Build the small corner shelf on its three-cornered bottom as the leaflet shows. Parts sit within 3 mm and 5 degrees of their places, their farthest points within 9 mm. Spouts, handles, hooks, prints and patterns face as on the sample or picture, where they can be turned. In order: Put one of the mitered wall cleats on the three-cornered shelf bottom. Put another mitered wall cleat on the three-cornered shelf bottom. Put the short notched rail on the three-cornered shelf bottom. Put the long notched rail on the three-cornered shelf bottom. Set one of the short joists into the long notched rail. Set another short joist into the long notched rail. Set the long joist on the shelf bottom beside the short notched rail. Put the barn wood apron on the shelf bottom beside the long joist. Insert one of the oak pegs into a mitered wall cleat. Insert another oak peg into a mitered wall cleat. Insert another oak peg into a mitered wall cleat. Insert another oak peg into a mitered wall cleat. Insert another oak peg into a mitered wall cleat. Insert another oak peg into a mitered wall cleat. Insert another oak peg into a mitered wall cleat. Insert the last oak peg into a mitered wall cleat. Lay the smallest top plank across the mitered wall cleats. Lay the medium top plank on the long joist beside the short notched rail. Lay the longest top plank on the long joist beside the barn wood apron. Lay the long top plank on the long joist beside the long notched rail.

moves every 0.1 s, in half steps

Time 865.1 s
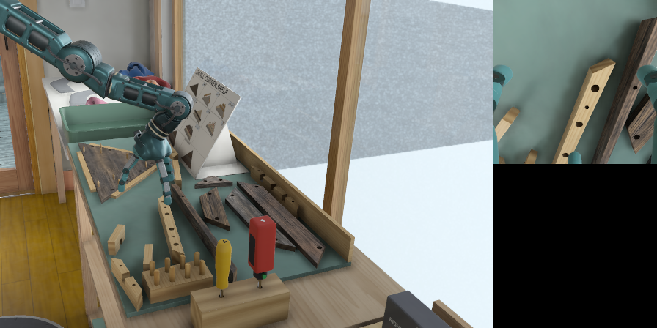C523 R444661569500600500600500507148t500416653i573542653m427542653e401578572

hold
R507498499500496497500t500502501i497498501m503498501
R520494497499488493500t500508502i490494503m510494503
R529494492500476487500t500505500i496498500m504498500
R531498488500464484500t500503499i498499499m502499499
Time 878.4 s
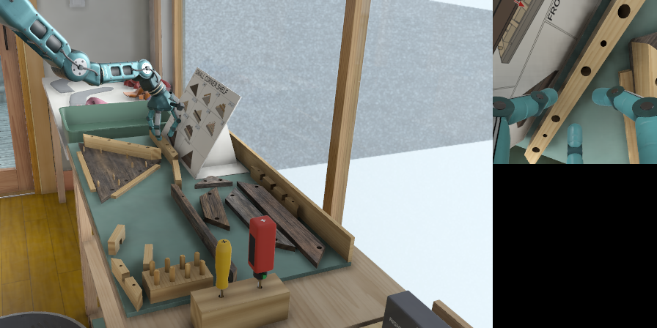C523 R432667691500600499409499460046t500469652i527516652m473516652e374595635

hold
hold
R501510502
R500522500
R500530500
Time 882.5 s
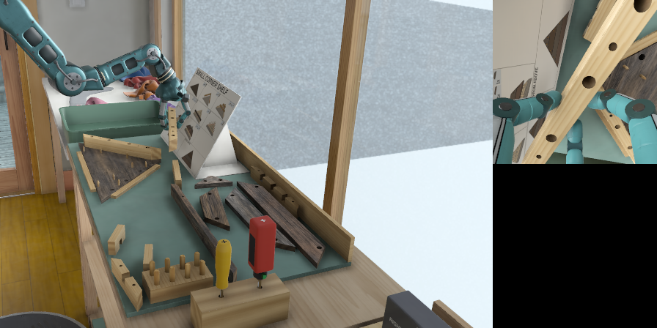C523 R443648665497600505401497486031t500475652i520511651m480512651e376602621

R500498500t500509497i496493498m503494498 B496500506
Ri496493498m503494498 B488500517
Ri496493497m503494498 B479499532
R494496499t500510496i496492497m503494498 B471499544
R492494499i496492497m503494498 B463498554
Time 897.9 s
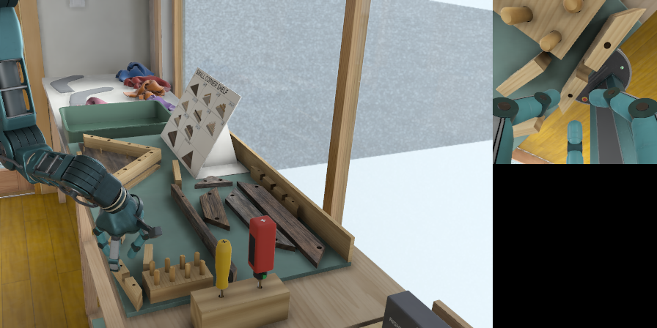C523 R438666492489598518415500447039t500472653i524514653m476514653e381614518

R500502500499500498500
R500514500
R500526500
R500536500
R502538499
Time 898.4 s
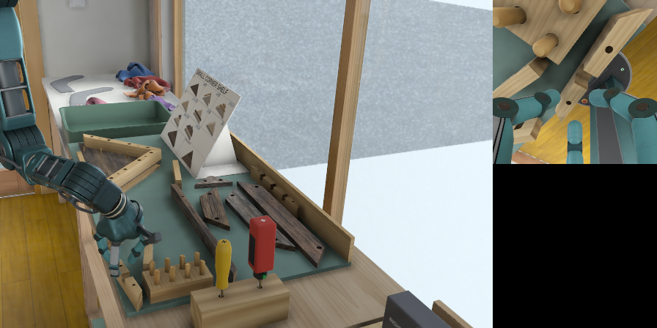C523 R438669492489598518415500447039t500472653i524514653m476514653e381615518

R502534499
R500526500
R500514500
hold
hold
Rt500503500i497499500m503498500
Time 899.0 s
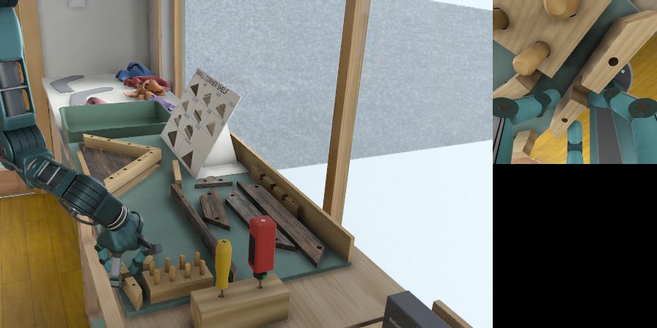C523 R438676492489598518415500447039t500472653i524514653m476514653e381614518

Rt500509500i493496500m508496500
R501500502t500512500i489494500m511494500
Rt500502499i498499499m503499499
Rt500503498i495497497m506497497
Rt500507496i491495495m509495494
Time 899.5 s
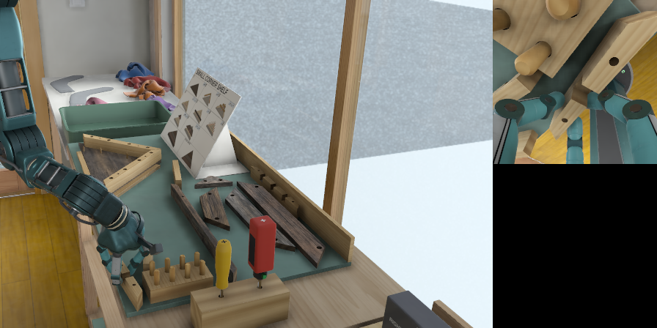C523 R438676492489598518415500447025t500478652i518510652m483510652e381614518

Rt500509496i490494495m510494495
Rt500510496
Ri493495497m507495497
Ri494496497
Ri494495497m506495497
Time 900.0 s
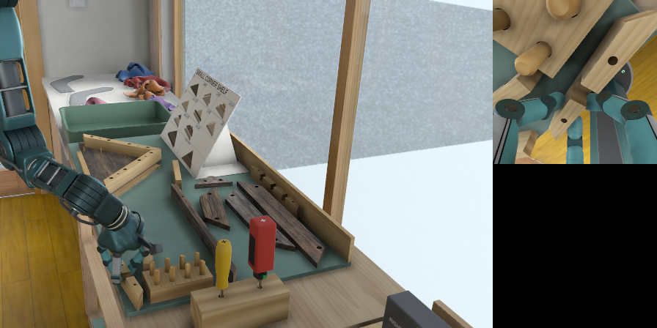C523 R438676492489598518415500447021t500479652i516509651m485509651e381614518

R500496500
R500482500i494495497m506495497
R501464502496498498500i494495497m506495497
R506448501486486496500i494495497m506494497
R511440504475472491500i494494497m506494497
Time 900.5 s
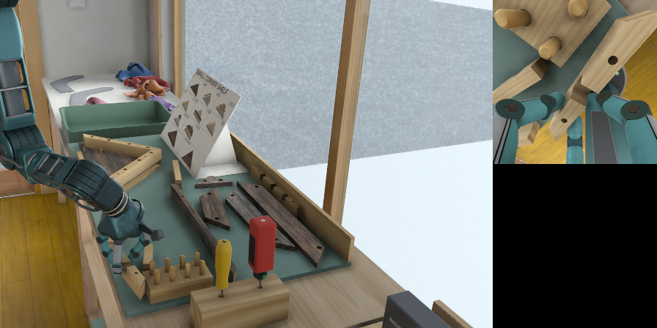C523 R439668492491599511418499442021t500479652i516509651m485509651e380615519

R515438506466460486500i494494497m506494497
R516438510461454483500i494494497m506494497
R517436515458450482500i495494497m505494497
R516434518458450482500i495494497m505494497
R517434522459450481500i495493497m505493497
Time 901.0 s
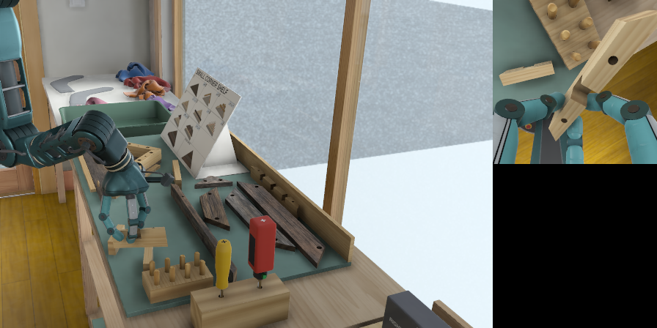C523 R444651495509596475447483417021t500479652i516509651m485509651e376615525

R517434528459450481500i495493497m505493497
R517438535459450481500i495493497m505493497
R516442543462450481500i495493497m505493497
R517448550464448480500i495493497m505493497
R518454555464448480500i496493497m504493497
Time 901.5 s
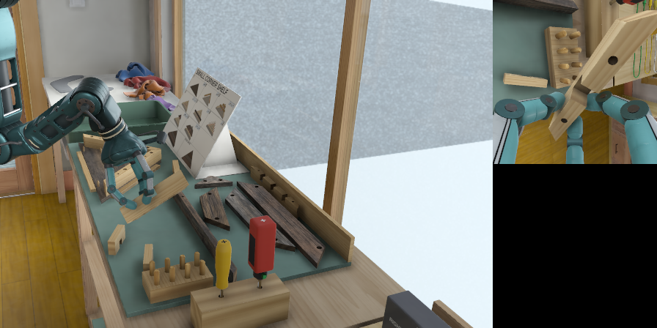C523 R449636505541579455483458411021t500479652i516509651m485509651e368616529

R518464562464446483500i496493497m504493497
R518472568465446485500i496493497m504493497
R517476570466444483500i496493497m504493497
R517478570466444483500i496493497m504493497
R516476572468444485500i496493497m504493497
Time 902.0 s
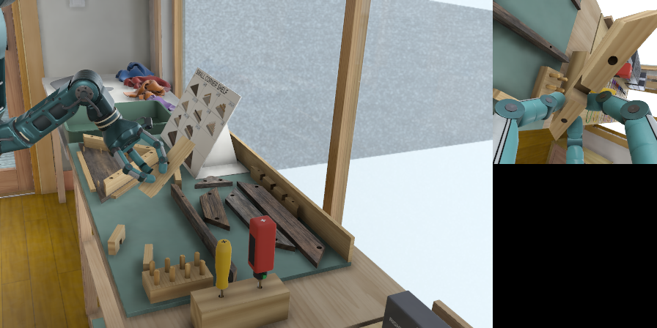C523 R454629520570559460512434425021t500479652i516509651m485509651e358615527

R514474573468444485500i496493497m504493497
R513472574468442485500i497493497m503493497
R508472575466442486500t500510496i497493497m503493497
R507472576466444486500i497493497m503493497
R502474577467444488500i497493498m503492498
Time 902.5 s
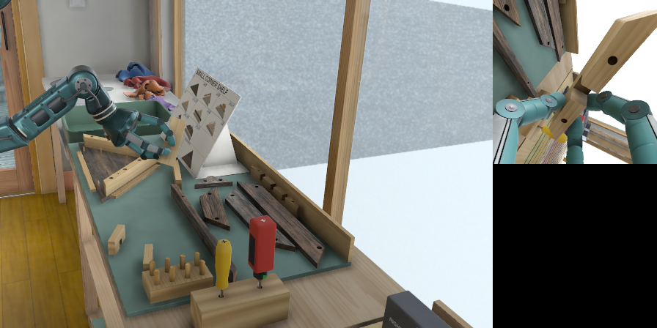C523 R457621540591540486532414461022t500479652i516509651m485509651e356614523

R501474578467444488500i497492498m503492498
R497476579467444488500i497492498m503492498
R491478579466442486500i497492497m503492497
R484482579466442486500i497492497m503492497
R478486579465444485500i497492497m503492497
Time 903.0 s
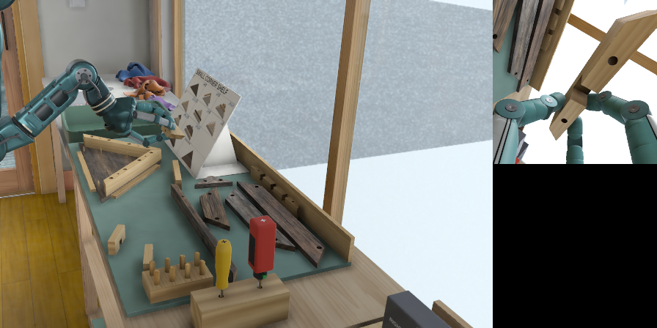C523 R456615562592531523530405505022t500479652i516509651m485509651e359615521

R474490580466444483500i497492498m503492498
R470496578466444483500i497492498m503492498
R464500574466444483500i497492498m503492498
R458504569467446480500i497492497m503492497
R455508566467446480500i497492497m503492497
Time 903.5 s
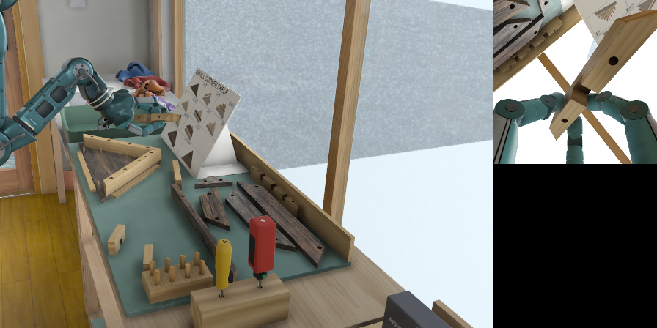C523 R446614584575530559499411546022t500479652i516509652m485509652e361615519

R452512561467446478500i497492497m503492497
R450516560467446478500i497492497m503492497
R452522558466446476500i497492497m503492497
R455526559464446477500i497492497m503492497
R459532561463448476500i497492497m503493497
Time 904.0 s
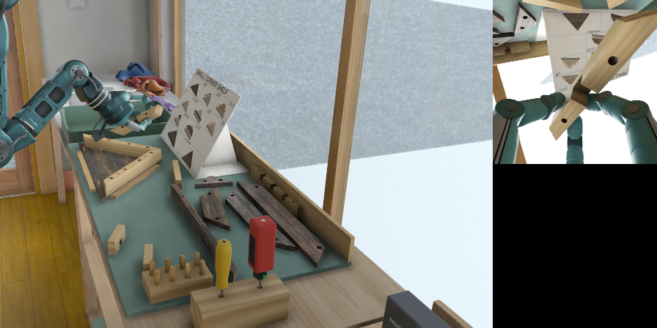C523 R433620600548539578457433560022t500479652i516509651m485509651e363615517

R463538563463450476500i497492497m503493497
R468544563461452477500i497492498m503493498
R474546567460452475500i497492498m503493498
R479548573457452475500i497492498m503493498
R484550576456454476500i497492497m503492497
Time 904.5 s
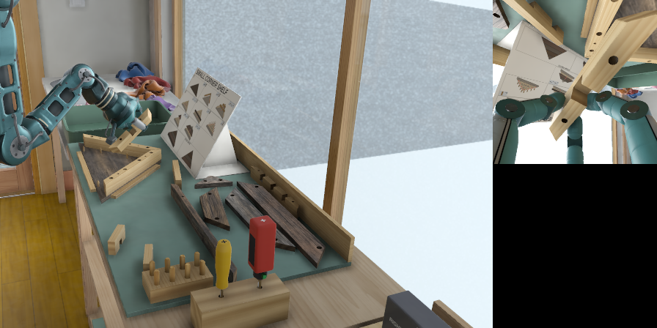C523 R426631616527557577424464553022t500479652i516509652m484509652e370616526

R486548582456456476500i497492497m503492497
R486548585455454479500i497492497m503492497
R481544586457452481500i497492497m503493497
R477544584458452482500i497492497m503493497
R470542585459450487500i497492497m503493498
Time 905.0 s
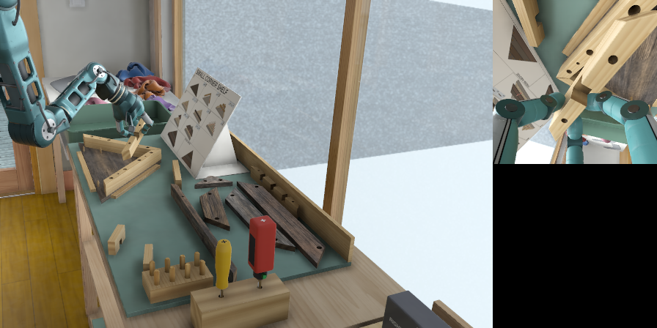C523 R420645639510583555402498520022t500479652i516509651m485509651e377613547

R466540583459448489500t500510495i497492497m503493498
R461538579461446493500i497492497m503493498
R457538575463446496500i497492497m503493497
R457536565468448498500i497492498m503493498
R461534554470454498500i497492498m503493498
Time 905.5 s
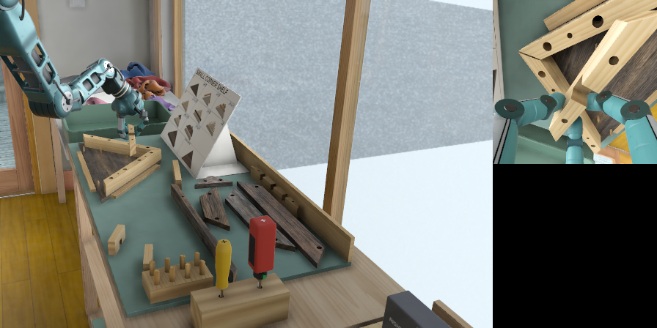C523 R410655657495597526404502473022t500479652i516509652m484509651e381603571

R470536536479466499500i497492497m503493498
R482534519487478500500i497492497m503493498
R491524505i497492497m503493498
Ri497492497m503493497
Ri497492497m503493497
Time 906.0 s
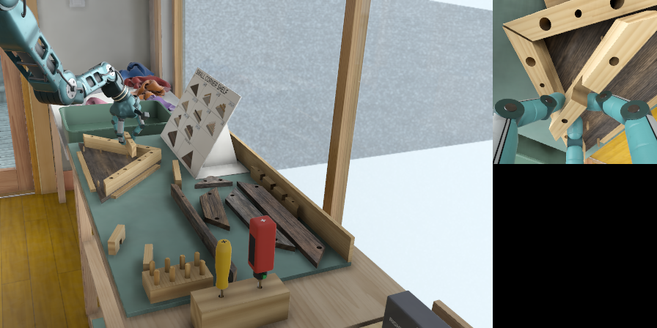C523 R406661661492598517408500460022t500479652i516509651m484509651e381597580

Ri497492497m503493497
R499502498i497492497m503493498
R498508497502498499500i497492497m503493498
R495516497i497492497m503493498
R498524497502498499500i497492498m503493498
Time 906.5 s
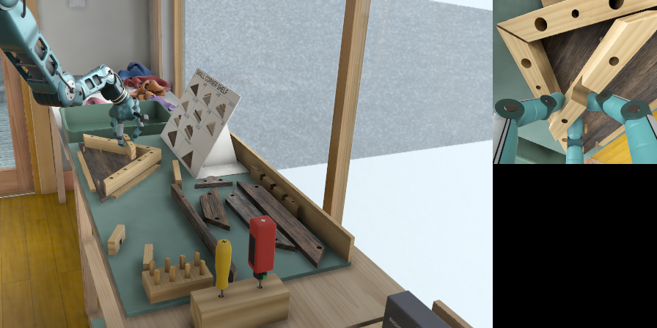C523 R405663661493598517409501459022t500479652i516509651m484509651e381598579

R500530500i497492498m503493498
R503536500i497492498m503493498
R503536500i497492497m503493498
R501534502i497492497m503493498
R500532500i497492497m503493497
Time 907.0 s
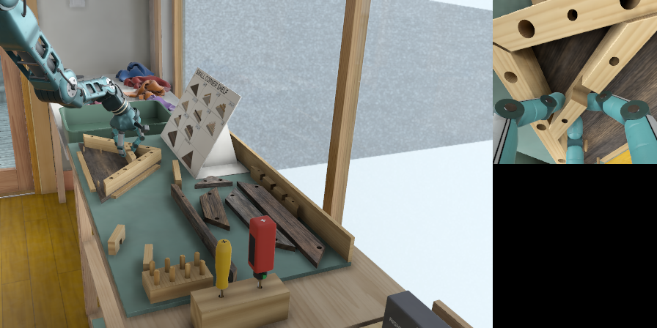C523 R406671661493598518409501459022t500479652i516509651m484509652e381596581

R500518500i497492497m503492497
Ri497492497m503492497
Rt500510496i497492497m503493498
R499504498500500500500i497492498m503493498
Rt500508497i498495498m502495498
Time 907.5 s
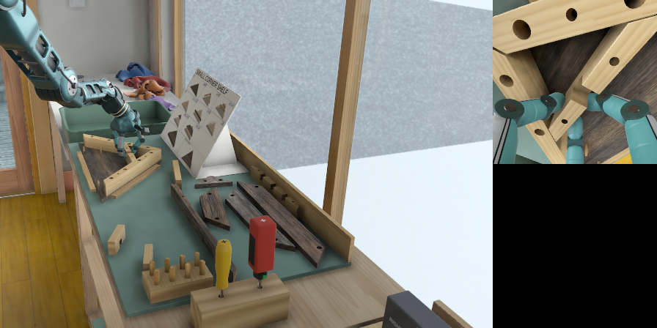C523 R406673661493598518409501459021t500479652i516509651m484509651e381596582

Rt500503499i499498499m501498499
Rt500499500i501500500m499500500
Rt500499500i501501500m499501500
Rt500498500i502501500m498501500
Rt500498500i503501500m497501500
Rt500498499i503502500m497502500
hold
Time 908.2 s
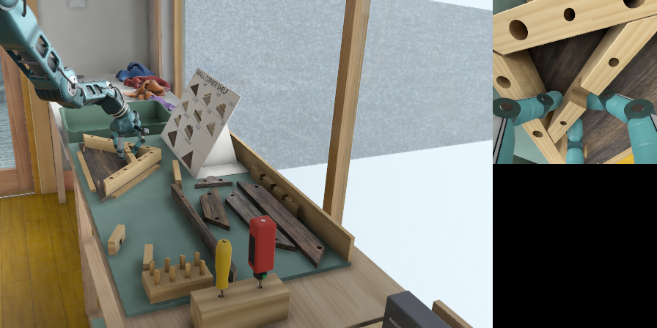C523 R406674661493598518409501459029t500475651i519511651m481511651e381596582

Rt500499500i503502501m497502501
R500496500t500499501m497502501
R500492500i503501501
R502488499
R502484499
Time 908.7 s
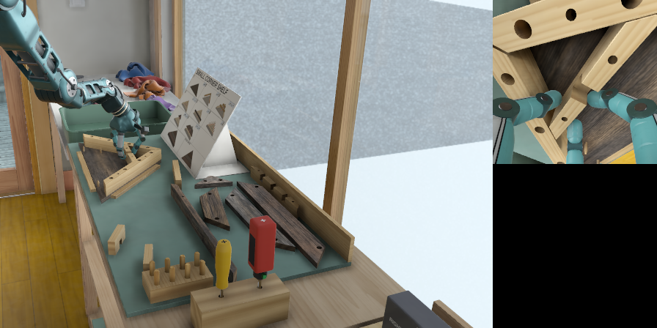C523 R406672661493598518409501459035t500474652i522513652m478513652e381596581

R500480500m499501500
R498478501
R500476500
R500476500t500497500i503502500m497502500
R500480500t500491500i508505500m492504500
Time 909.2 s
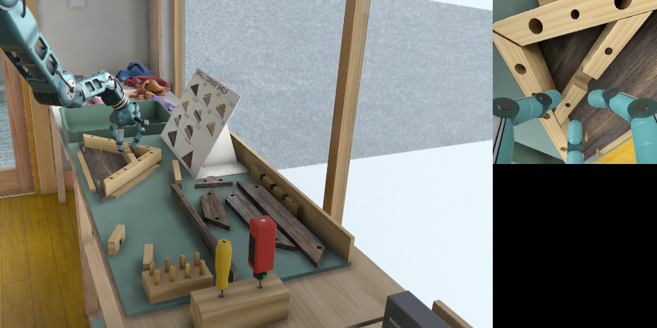C523 R406666661493598518409501459038t500473652i524514652m476514652e381598579

R500484500t500486500i512507500m488507500
R500486500t500483500i515509500m485509500
R500490500t500482500i516509500m484509500
R500494500t500482500i517510500m484509500
Rt500482500i517510500m484509500
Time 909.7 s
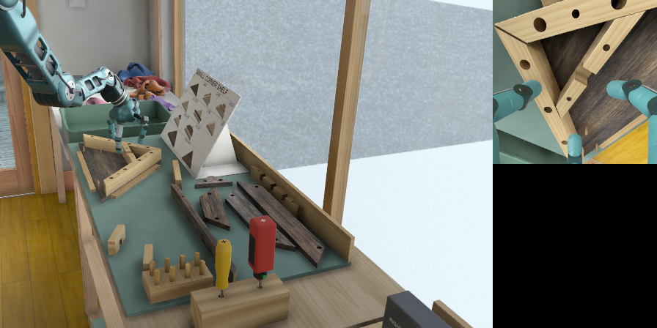C523 R406664661493598518409501459089t500446652i545526653m455526652e381598579

Rm488507500
hold
hold
hold
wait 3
Re499512498
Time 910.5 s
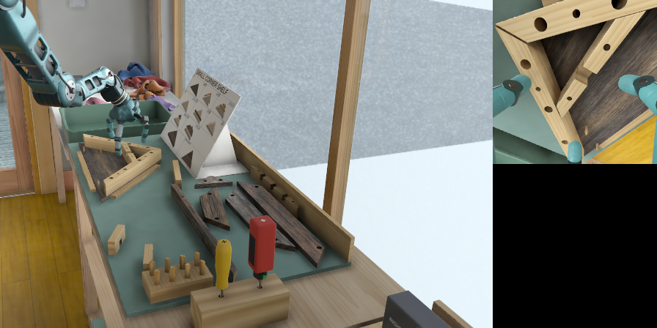C523 R406664661493598518409501459109t500437652i555532652m445531652e381598579

Re499520498
Re500526497
Re499526498
Re499528498
R500498500e500532500
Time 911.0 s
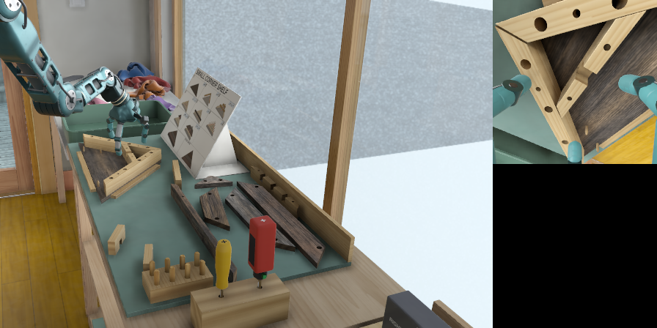C523 R406664661493598518409501459109t500437652i555532652m445531652e381604578

Re500534500
Re500538500
Re500538503
Re501540504
Re501540504
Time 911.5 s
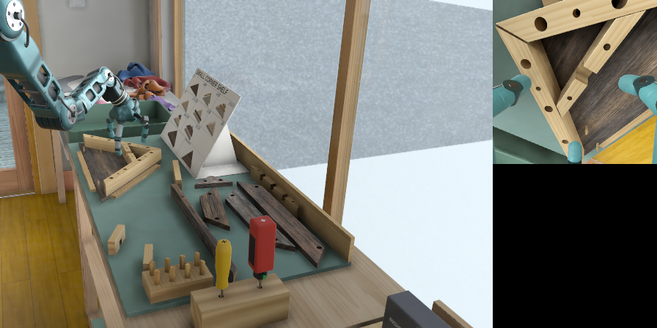C523 R406664661493598518409501459109t500437652i555532652m445531652e381614579

Re502540506
Re502538509
Re502538509
Re502536509
Re502534509
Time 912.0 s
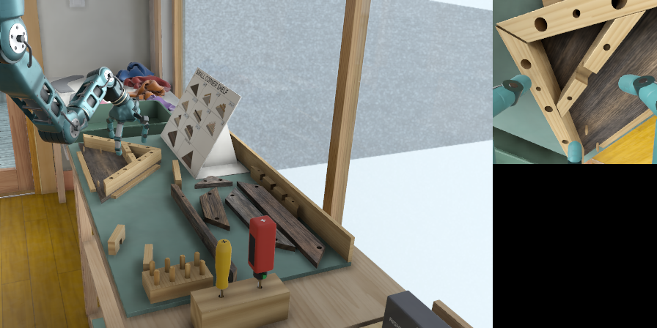C523 R406664661493598518409501459109t500437652i555532652m445531652e381624580

Re502532512
Re502532512
Re503532513
Re503532513
Re503532513
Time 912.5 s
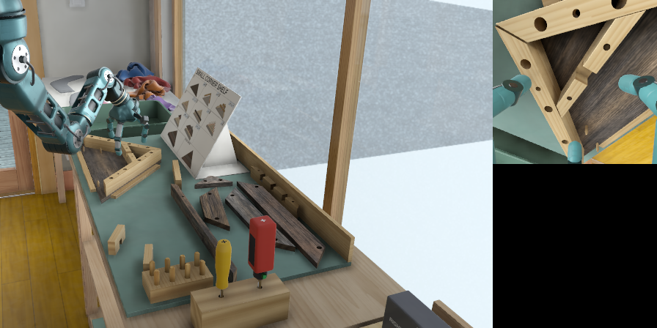C523 R406664661493598518409501459109t500437652i555532652m445531652e382632583

Re503530513
Re503528513
Re503528513
Re503524513
R500502500e502520512
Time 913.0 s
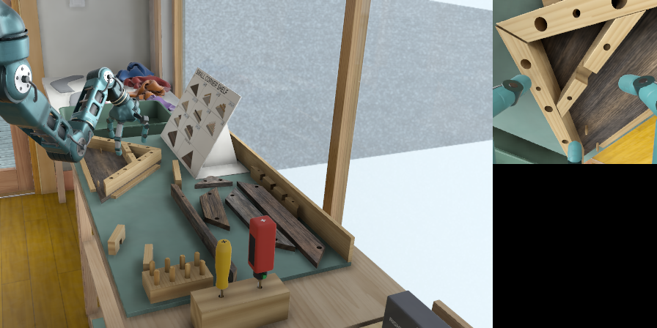C523 R406664661493598518409501459109t500437652i555532652m445531652e382640587

Re502514509
hold
Re501506504
hold
hold
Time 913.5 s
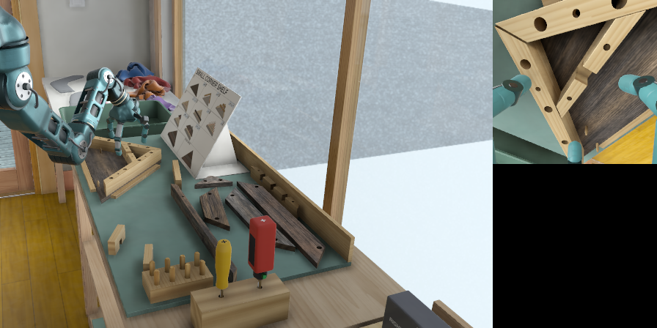C523 R406664661493598518409501459109t500437652i555532652m445531652e383642588

hold
hold
R517500489502506499500
R535498477503516500500
R560490457505528503500
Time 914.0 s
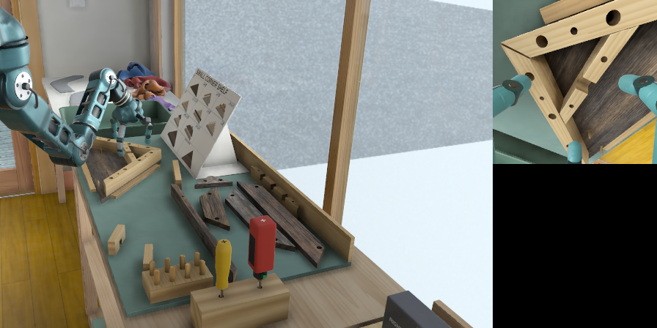C523 R409663659494598519407502464109t500437652i555532652m445532652e384643587

R581482441508538507500
R599480429509544508500
R608482424510548510500
R615488427512544508500
R619494431512540506500
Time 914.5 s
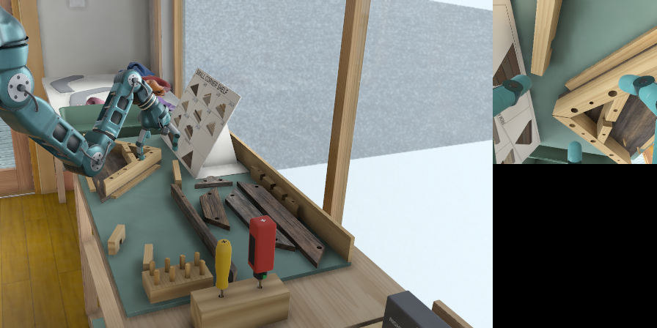C523 R434659642496595530400496500109t500437652i555532652m445532652e396646579

R620498433512538506500
R620498433512536506500
R619496431515538506500
R618496430515538506500
R618496430515538506500
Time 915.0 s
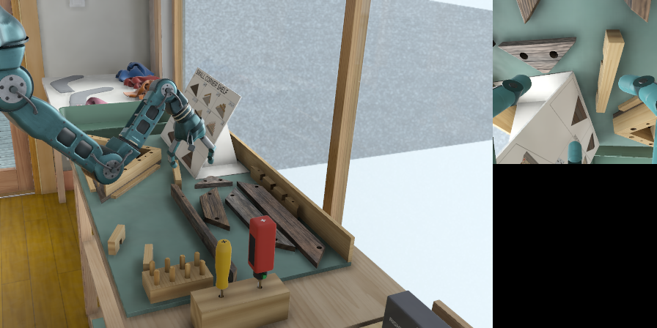C523 R468658623504590543407487535109t500437652i555532652m445532652e411646569

R618496430517538505500
R618496430518538506500
R618496430518538506500
R618496430517536505500
R615500429517536505500
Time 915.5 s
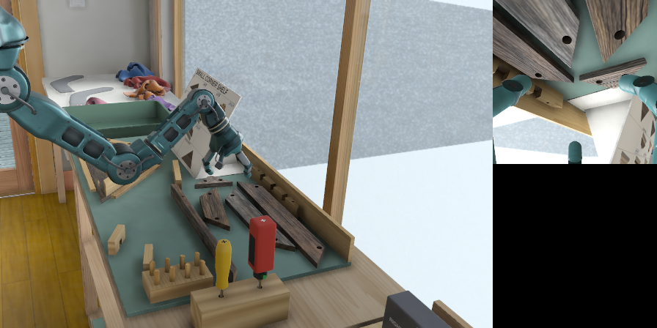C523 R498657605514583553424475560109t500437652i555532652m445532652e426640559

R614498428519536505500
R615496427519536505500
R615490427521536504500
R612490426522536503500
R599498429522534503500
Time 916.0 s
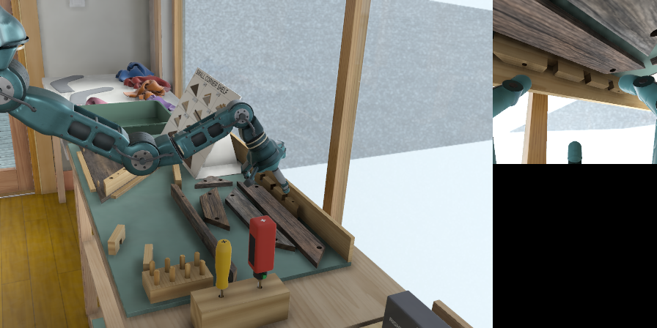C523 R525655588527574561445460573109t500437652i555532652m445532652e440628548

R582512435520530502500
R549528459513520500500
R519538482
R502530499
hold
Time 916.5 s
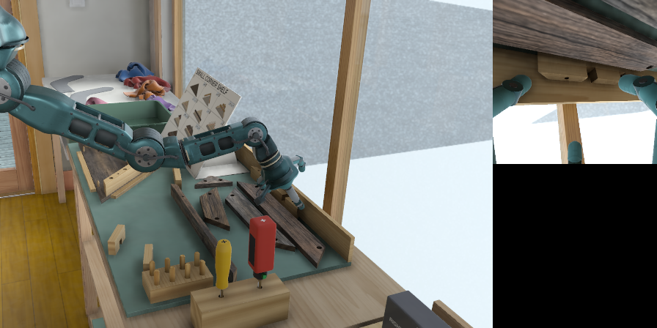C523 R537661579536568564456452576109t500437652i555532652m445532652e445623543

hold
hold
R501510504
R503522508
R505530509
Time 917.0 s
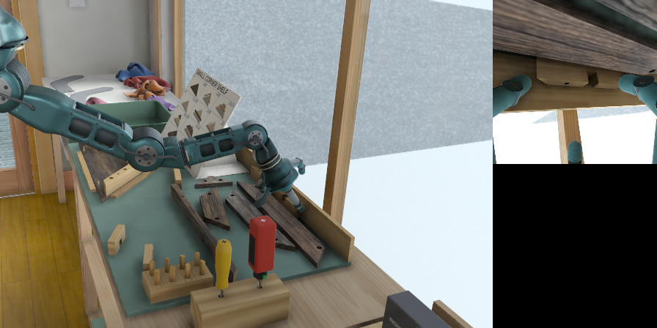C523 R537664579536569563456452576109t500437652i555532652m445532652e445623543

R506532508
R503530508
R501528507
R497520510
R497512510
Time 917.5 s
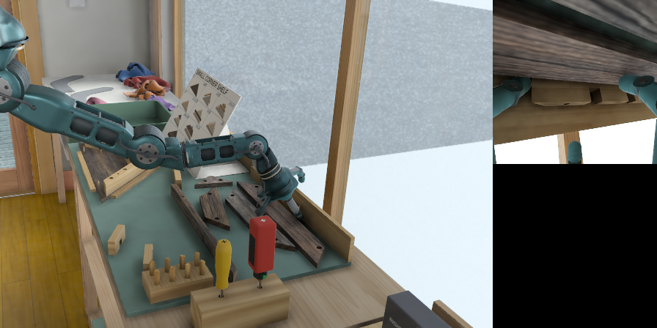C523 R538671582536569564456452576109t500437652i555532652m445532652e445622544

R497504510
R496500508
R492498503
R488500502
R486502498
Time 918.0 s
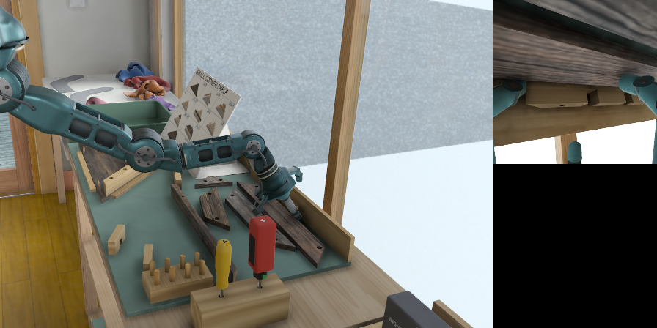C523 R536671583536569563456453576110t500437652i555532652m445532652e444624545

R484500500
R482500499
R477500500
R470502501
R464500500501500502500
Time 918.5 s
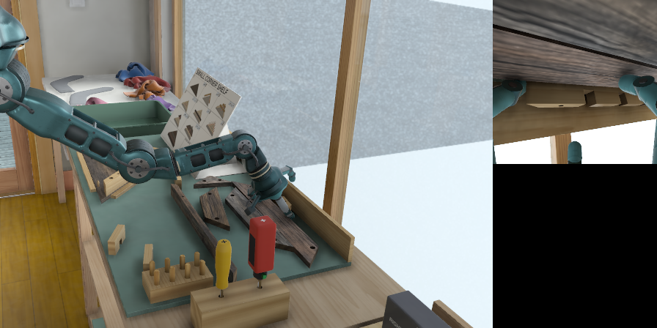C523 R530671583536569563456453576110t500436652i555532652m445532652e439632544

R462500500
R462502500
R463502501
R461502503
R462502504
